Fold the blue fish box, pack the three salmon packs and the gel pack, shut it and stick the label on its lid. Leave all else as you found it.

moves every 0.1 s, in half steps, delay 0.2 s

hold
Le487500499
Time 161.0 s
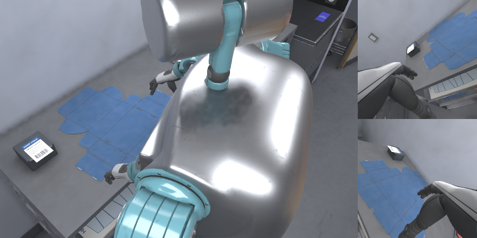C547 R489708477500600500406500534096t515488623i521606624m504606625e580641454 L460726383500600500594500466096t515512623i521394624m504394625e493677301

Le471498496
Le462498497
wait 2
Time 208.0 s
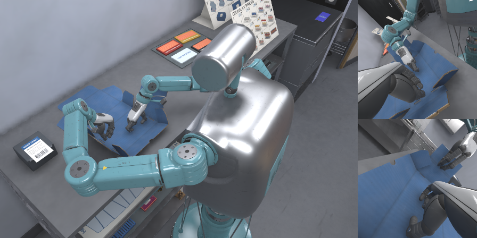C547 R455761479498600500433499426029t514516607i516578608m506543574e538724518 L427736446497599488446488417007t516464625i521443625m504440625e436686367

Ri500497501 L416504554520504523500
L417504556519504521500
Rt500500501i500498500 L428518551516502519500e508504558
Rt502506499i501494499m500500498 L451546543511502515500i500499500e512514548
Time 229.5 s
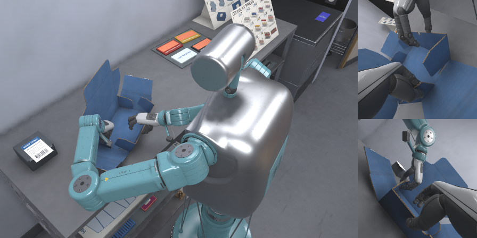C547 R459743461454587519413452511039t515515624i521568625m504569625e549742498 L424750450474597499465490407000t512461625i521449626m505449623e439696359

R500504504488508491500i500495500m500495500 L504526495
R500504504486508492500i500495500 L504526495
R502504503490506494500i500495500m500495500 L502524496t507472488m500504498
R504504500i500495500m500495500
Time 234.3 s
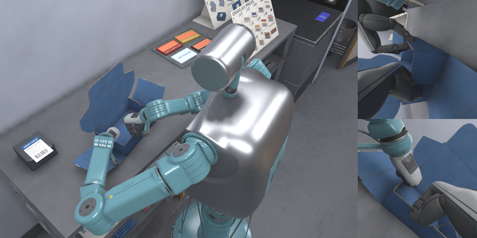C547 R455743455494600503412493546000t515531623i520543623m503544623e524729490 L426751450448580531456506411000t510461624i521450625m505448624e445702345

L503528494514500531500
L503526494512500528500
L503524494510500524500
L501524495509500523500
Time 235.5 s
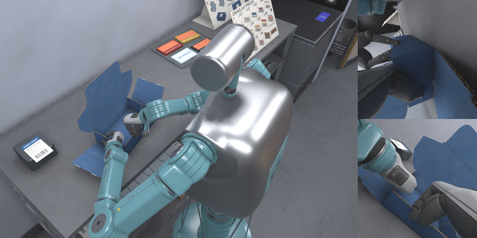C547 R455743454494600503412493546000t515531623i520543623m503544623e524729490 L425751450427554541454505411000t511462625i521450625m504449624e454714339

L502504499501500506500
L502508499500498507500t507472488i498517492m501505497
Rt504525490m502494496 L503512501500500507500t506474489i499516492
L503514501502500508500t506476490i498515493m500504498
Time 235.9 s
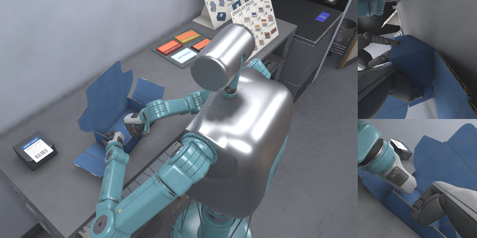C547 R455743454494600503412493546000t515531623i520543623m503544623e524729490 L426750450425552542454505411000t511462625i521450625m504449624e455715339

L503516498502500508500m500504498
L502518496502500508500t505477491i499514494
Lt504478491
Li496513494
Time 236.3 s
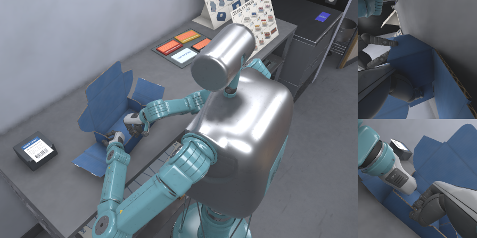C547 R455743455493600503412493546000t515532623i520543623m503544623e524729490 L426750451424550542454505411000t513462625i523450625m504449624e456716339

hold
Lt505479492m500503498
Lt505479492
Rt502514496i499492496m501496498
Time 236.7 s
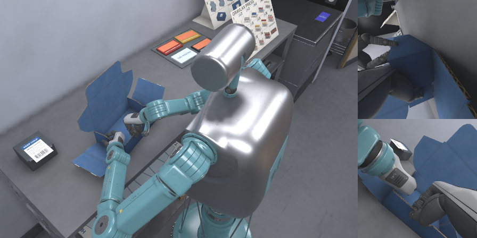C547 R455743455493600503412493546000t515532623i520543623m503544623e524729490 L426751451424550542454504411000t512462625i520449625m504448624e456716339

R498500501t500501500i500499500m500499500e497494506
R500500500t500499500i499501500m500501500e495490512
R503500498t500499500m500502500e494490513
R506490499t500499500i499503501m500503500e489486513
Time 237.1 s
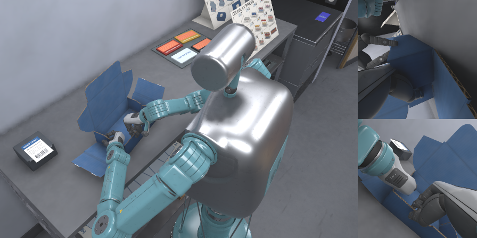C547 R455743455493600503412493547000t515530624i522544623m503544624e524729491 L426751451424550542454504411000t512462625i519449625m504448624e456716339

R507470500t500499499i500504501m499503500e481476516
R508454509500492500500t500494500i500516501m499511501e482468529
R511448526500476500500t500489500i500525501m499520502e493462560
R512452544500460500500t500485501i500524500m500523502e509456590
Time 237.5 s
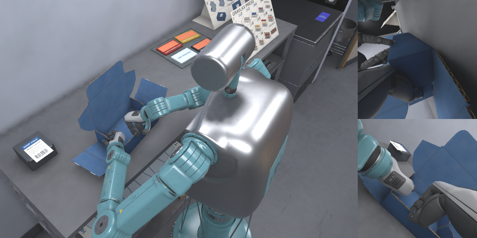C547 R456739455493600503411492546004t515528623i520545624m503548623e521725494 L426751451425550542454504412000t511462625i519450625m504448624e456716339

R511464554498450501500t500487501i501518501m501520501e531462600
R512474556498446501500t500494500i501512501m502513500e547474593
R513478557498446501500t500499500
R511480558498446501500t500503500
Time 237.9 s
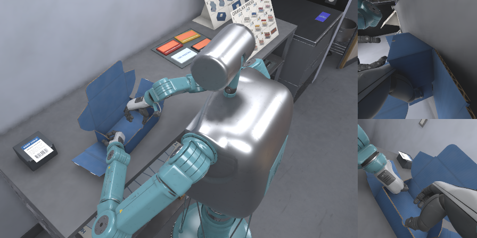C547 R459730464492600501402492517044t515513625i520571625m503572625e523717511 L426751451425550542454504412000t511462625i519450625m504448624e456716339

R508480558499446503500t500504500
R508480558499444503500
R511478558500444500500
R511478558500446500500
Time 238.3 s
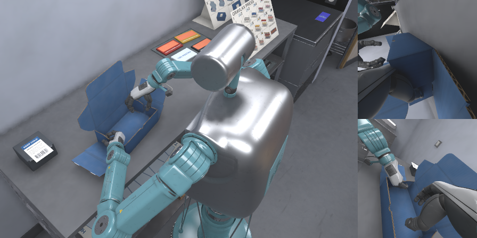C547 R461725476491600497403490476047t515515624i521576626m504577625e535713527 L426751451425550542454504412000t511462625i519450625m504448624e456716339

R510480557498446501500
R510480557499444503500
R510480557499444503500
R508482546499454503500
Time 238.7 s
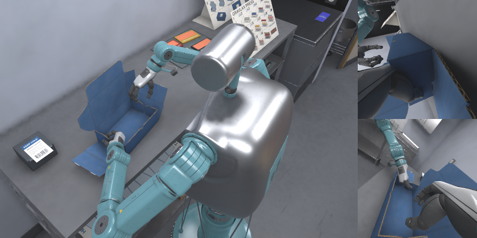C547 R463721487492599493418490444046t515516624i521577626m504577625e543707535 L426751451425550542454504412000t511462625i519450625m504448624e456716339

R504490523500476500500
hold
hold
R499502498500500500500
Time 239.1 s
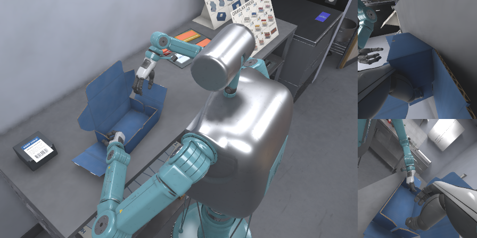C547 R465717497493599490439488421046t515516624i521577626m504577625e543703537 L426751451425550542454504412000t511462625i519450625m504448624e456716339

hold
hold
R512500540497496502500
R523502579493492504500
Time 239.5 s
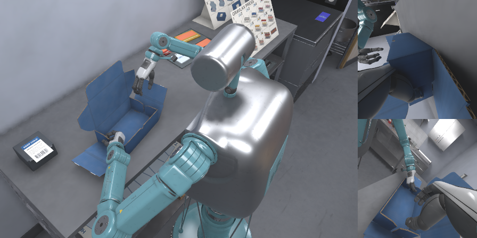C547 R465717497493599490439488421046t515516624i521577626m504577625e543703537 L426751451425550542454504412000t511462625i519450625m504448624e456716339

R531502600490490506500
R532504602491490508500
R535508603489492509500
R537518599483492510500
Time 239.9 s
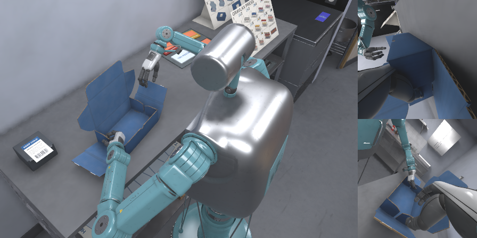C547 R470717513490598484445481419046t515516624i521577626m504577625e549703539 L426751451425550542454504412000t511462625i519450625m504448624e456716339

R536534585476496514500
R532552567473498518500
R519568536473500518500
R503572505474500515500
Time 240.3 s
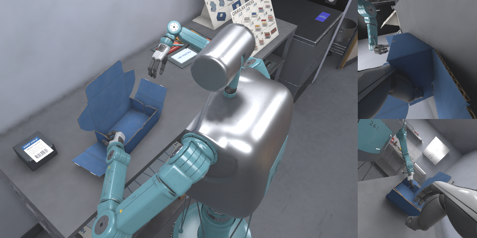C547 R478723532481593469451464421046t515516624i521577626m504577625e557704541 L426751451425550542454504411000t511462625i519450625m504448624e456716339

R484550472483500510500
R471520450492500507500e496522486
R464496438498500504500
R463482436499500503500
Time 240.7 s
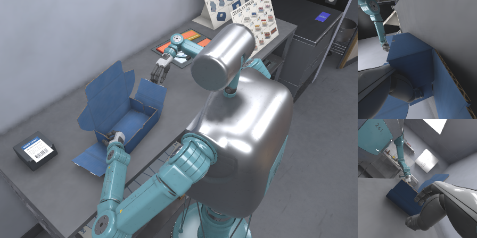C547 R478734532473585455455447428046t515516624i521577626m504577625e558713537 L426751451425550542454504411000t511462625i519450625m504448624e456716339

R463480436502500503500
R464484435506500506500
R464490435509500511500
R466496439515500517500
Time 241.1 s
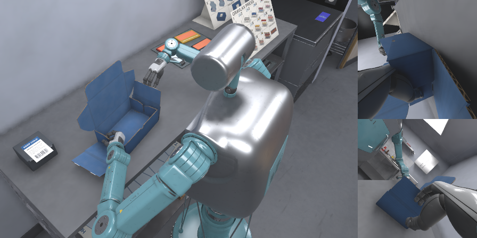C547 R469731517470584455457446428046t515516624i521577626m504577625e556715535 L426751451425550542454504411000t511462625i519450625m504448624e456716339

R467508443518502522500
R470518448520502526500
R474528460522502526500
R478532471526502524500e512518488
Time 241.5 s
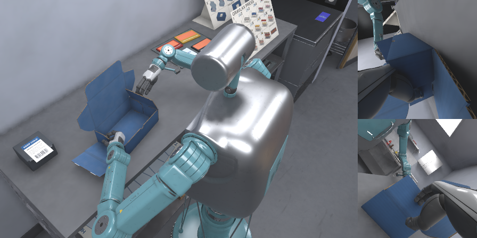C547 R462731505458584465464449422045t515516624i521576625m504577625e555719532 L426751451425550542454504411000t512462625i519450625m504448624e456716339

R484536484526504524500i500503500e518516492
R487540494527506526500
R490542499530510519500i500502500
R492540498532514511500
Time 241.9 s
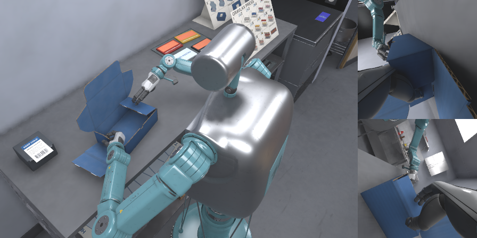C547 R457738500442579481471458414046t515516624i521577625m504577625e557723529 L426751451424551542454504411000t512462625i519450625m504448624e456716339

R494540494533518504500
R496540493533520497500i501498500
R501540495531522493500
R504536500527522491500i501497500
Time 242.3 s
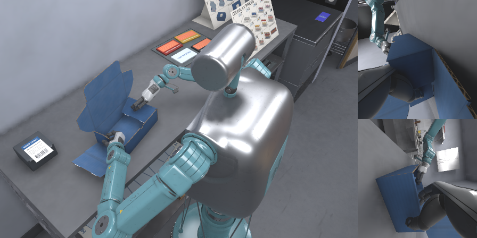C547 R455745500435576503466474410047t515516624i521579625m504577625e562726527 L426751451424551542454504411000t512462625i519450625m504448624e456716339

R504522502518514494500
Ri500497500
Ri500497500
Ri500497500
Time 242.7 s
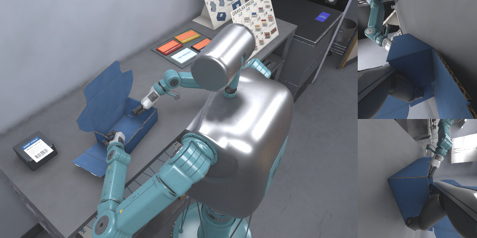C547 R456751500441576526452493412046t515516624i522578625m504577625e562728525 L426751451424551542454504411000t512462625i519450625m504448624e456716339

R499502503t500503500i500499500m500498500 Lt505476490i501516493m501505497
Rt500505500i499500500m500496500 L501518497500500504500t506470486i500520490m501507496
R500502504502502499500m500496500 L501520497498500501500t506469485
R499502505t500504500m500496500 L501520497i500521490
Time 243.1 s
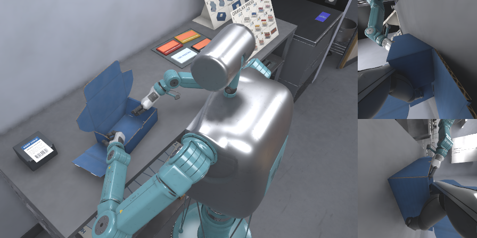C547 R456751500441576526452493412045t515517624i521578625m504577625e562728525 L426751451424550542454504411000t512462625i518450625m504448624e456716339

R499502505502502499500t500504500i501500500m500501500
R500502507502502499500m500501500
R500502507503502498500t500503500 Lt507469486
R500502507t500503500
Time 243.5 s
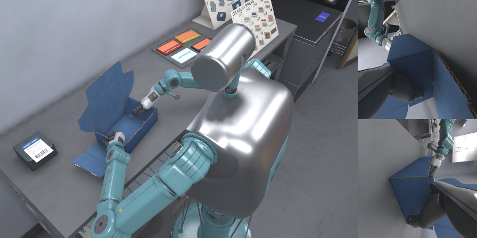C547 R456752501441576527451494413040t515522624i521579625m504574625e562728525 L426751450425552541454504411000t512461624i521450626m505448624e455715339

R499502505502502499500t500503500i499500500
R499502505t500503500
R499500505502502499500t499503500
R500500507t499503500m500499500
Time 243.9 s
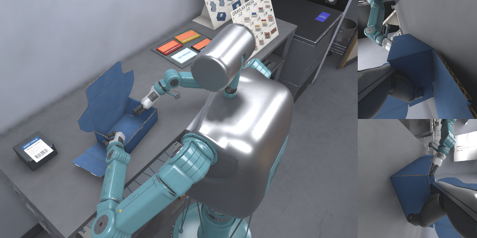C547 R457752502442576529450495413038t516526624i521581625m504576625e562728526 L426751450425552541454504411000t512461625i521450626m505448624e455715339

R500502507502502499500t500503500m500499500
R500502507503504498500t500503500i501500500m500499500
Rt500503500m500499500
R498500504m500499500
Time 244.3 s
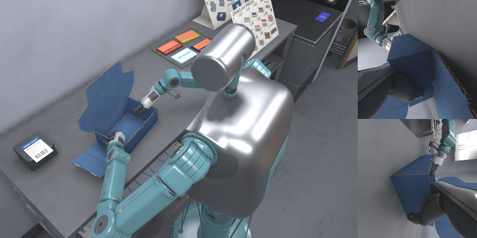C547 R457752503443577530449497414035t515529624i521581625m504577625e562728526 L426751450425552541454504411000t512461625i521450626m505448624e455715339

Rt500502500
Rt500502500i499500500
Rt500503500m500499500
hold
Rt500503500
Lt507469485i497522489m500506498
Rt500502500
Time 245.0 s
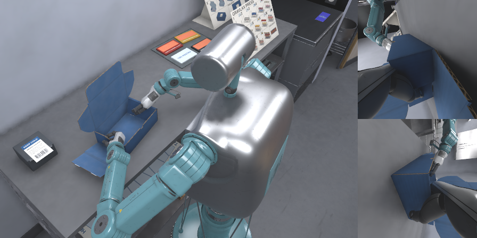C547 R457752503444577532448498414031t515534624i521582625m504578626e562728526 L426751450425552541454504411000t512461625i521450626m505448624e455715339

Rt500502500
Rt500503500
hold
Rt500503500
hold
Rt499503500
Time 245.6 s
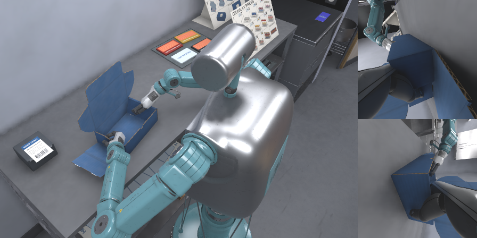C547 R457752503444576532448498414028t516538624i521582625m504578626e562728526 L426751450425552541454504411000t512461625i521450626m505449624e455716339

Rt499503500
Rt500504498i500496500m500497499
Rt502514494i500489499m500493498
Rt503524488i500481497m500489497 Lt508469485
Rt503525487i500482497m500489497
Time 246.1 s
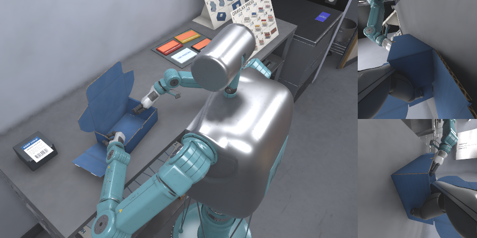C547 R457752503444576532448498414024t515541624i521581625m504578626e562728526 L426751450425552541454504411000t512461625i521450626m505449624e455715339

Rt503525488
hold
hold
hold
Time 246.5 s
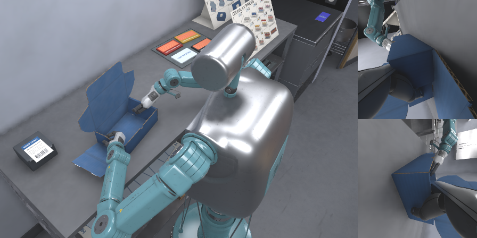C547 R457752504444576532448498414018t516543623i521577625m504575625e562728526 L426751451425552541454504411000t513461625i522450626m505449624e455715339

hold
R500500500
hold
hold
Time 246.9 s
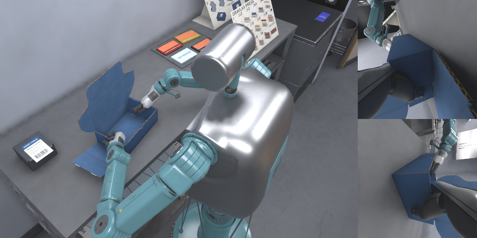C547 R457752504444576532448498414018t516543623i521577625m504575625e562728526 L426751450425552541454504411000t513461625i522450626m505449624e455715339

R497502499
hold
hold
R499508498t503522489i499486497m501492498
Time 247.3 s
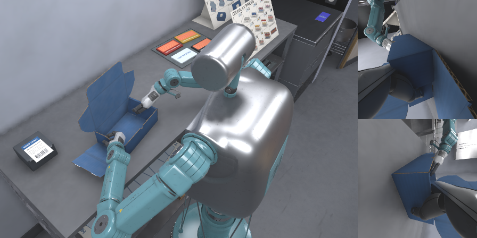C547 R457752504444577532448498414018t516543623i521577625m504575625e562728526 L426751450425552541454504411000t513461625i522450626m505449624e455715339

R500516500t502518492i499489498m501493499 Lt508469485i497523488
R500522500t502516493i499491499m500494499
R498528501t502514494i500492499m500495499
R499534503t503512495i500493499
R499538503t503512495m501496499
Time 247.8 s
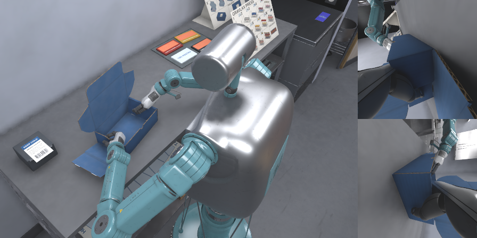C547 R457752503443576532448497414018t515543623i520577625m504575625e563728526 L426751450425552541454504411000t513461625i521450626m505449624e456715339

R499534503t503512496i501494500
Rt504512496
Rt504511496
hold
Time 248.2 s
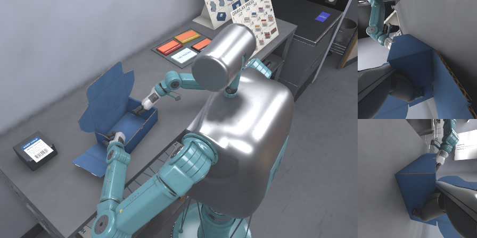C547 R457754503442575531449496414020t513542623i520578625m504576624e563729525 L426751450425552541454504411000t513461625i521450626m505449624e455715339

Rt504514495i501492499
R500518504t506523490i500485498m501491499
R500508504t506526488i500483497m501490498
R499502503
R499496503
hold
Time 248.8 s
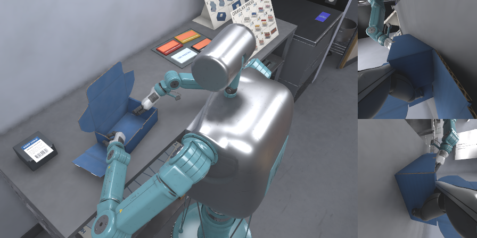C547 R457754503443576531448497414020t513542623i520578625m504576625e563728525 L426751450425552541454504411000t513461625i521450626m505449624e455716339

hold
hold
hold
hold
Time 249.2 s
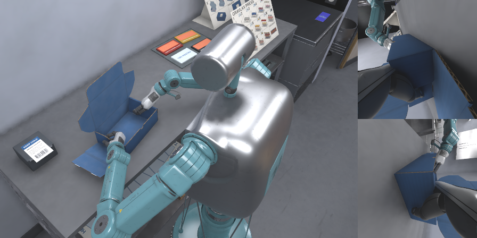C547 R457754504444577532448498414016t514544623i521575625m505574624e562728526 L426751450425552541454504411000t513461625i521450626m505449624e455715339

Rt502517492i500492499m500495499
Rt502516493i500493499m500496499
hold
hold
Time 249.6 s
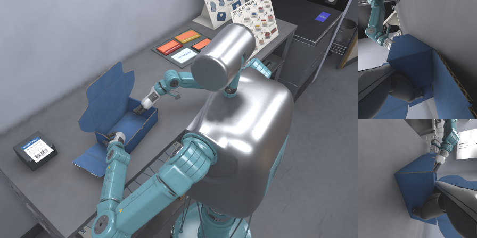C547 R457753504444577532448498415015t514544623i521575625m505574624e562728526 L426751450425552541454504411000t513461625i521450626m505449624e455715339

Rt501512494i500495499m500497499
R500504500t500510496i500497500
R500512500t500508497i500498500m500498500
R498518501t500508497i500499500
R498524501m500499500
R500528500t501511496i500496499m500497500
R500528500t503512496i500495499m500496500
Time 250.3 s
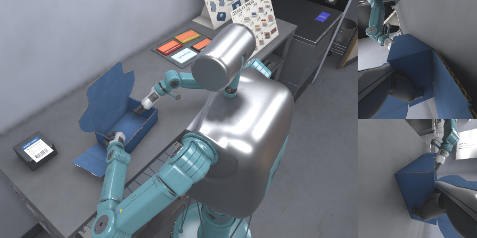C547 R457754504444576532448497415017t513543623i521575625m505574624e563728525 L426751450425552541454504411000t513461625i521450626m505449624e455715339

hold
hold
R499518503t505519492i500491498m500494498
R499508503t506526488i500486497m500491498
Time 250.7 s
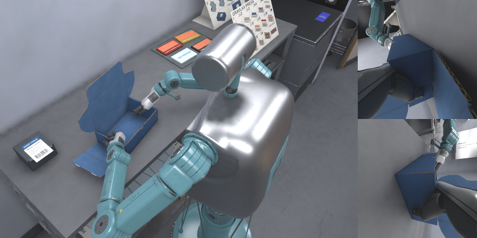C547 R457754503444577531448497415016t513543623i521574625m504573625e562728525 L426751450425552541454504411000t513461625i521450626m505449624e455715339

R498502501t506526487m500491497
R498496501t505527487i499484496m500490497
hold
Rt504523489i499488497m500492498
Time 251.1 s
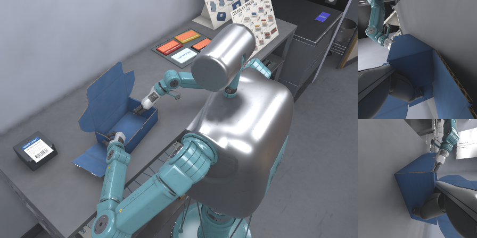C547 R457754504445577532448498415014t514544623i521573625m504573625e562728526 L426751450425552541454504411000t513461625i521450626m505449624e455715339

Rt503517493i500493499m500495499
R499498498
R499498498t502518492
Rt502520491i500492498
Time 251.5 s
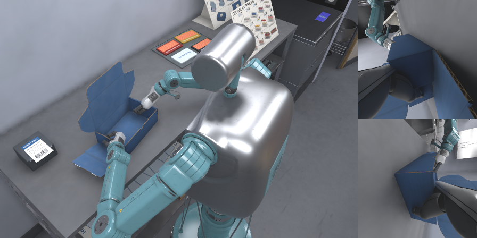C547 R457754504445577532448499415012t514545623i521571625m504571625e562728526 L426751450425552541454504411000t513461625i521450626m505449624e455715339

Rt503522489i499490498m500494498
Rt503525487i499489497m500493497
Rt503526487i499488497m500492498
hold
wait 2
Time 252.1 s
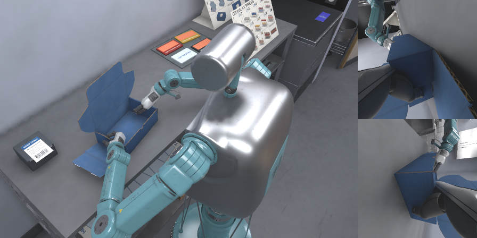C547 R457754504445577533448499415011t514545623i521571625m504571625e562728526 L426751450425552541454504411000t513461625i521450626m505449624e456715339

R499502498t502521490i500491498m500494498
R499504498t501518491i500494498m500495498
R499510498t501516493i500495499m500496499
R499516498t500514494i500497499m500497499
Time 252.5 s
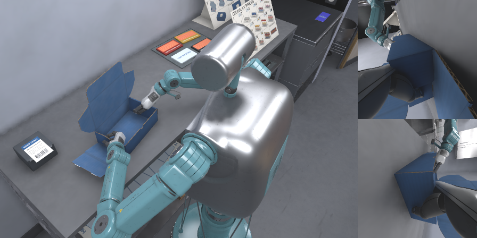C547 R457754504445577533448499415011t514545623i521571625m504571625e562728526 L426751450425552541454504411000t513461625i521450626m505449624e456715339

R499524498t500513494
R500528500t501513495i500498500m500498499
R500528500t503513495
Rt504512496
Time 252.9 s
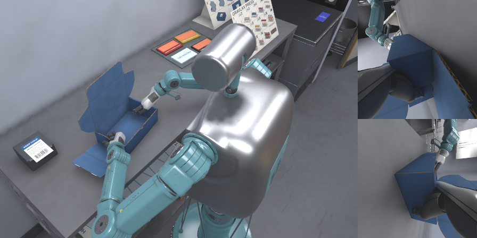C547 R457754504444577532447497415012t513544623i521571624m504570625e562728525 L426751450425552541454504411000t513461625i521450626m505449624e456715339

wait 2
R498518501t504519492i500494499m500496499
R498510501t505526487i499488497m500493498
R498502501t505527487
R500496500t505528486i499487496m500491497
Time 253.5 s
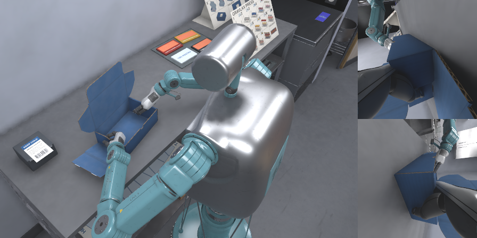C547 R457754504445577531448497415012t513544624i521571625m504570624e562728526 L426751450425552541454504411000t513461625i521450626m505449624e455715339

Rm500491498
Rt505527487
hold
Ri500489497
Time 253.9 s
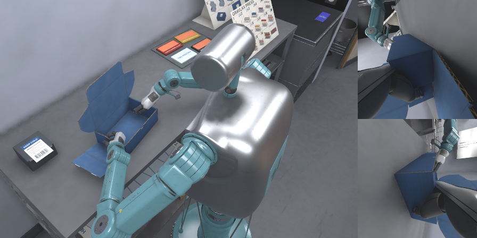C547 R457754504446577532448499415008t514546623i521568624m504569624e562728526 L426751450425552541454504411000t513461625i521450626m505449624e455716339

hold
Rt503524488i500493498m500494498 Lt509469485i498524487m500505497
R498500497t502520490i500495499m500496498
R498504497t502518492i500497499
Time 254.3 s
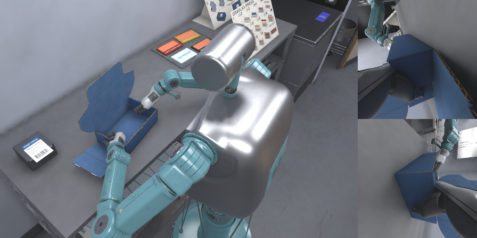C547 R457754504446577533447499415006t514547623i521567624m504568625e562728526 L426751450425552541454504411000t513461625i521450626m505449624e456715339

R498510497t501516493i500498500m500497499 Li498523488m500504498
R499518498t501514494i500499500m500498499
R499524498t501514494i499500500
R499528498t501513495
R500530500t503513495m500499500
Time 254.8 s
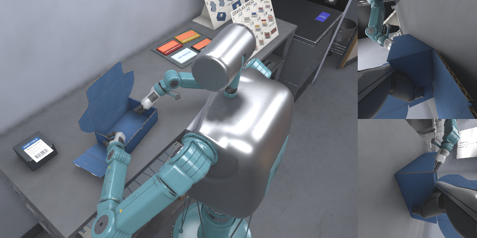C547 R457754504445577533447498415007t514546624i521567624m504568624e562728526 L426751450425552541454504411000t513461625i521450625m505449624e456715339

hold
R500528500t504513495i501500500
hold
R500526500t504516494i500498500
R500518500t505524488i500492498m501495498
R500510500t506527486i500490497m501494498
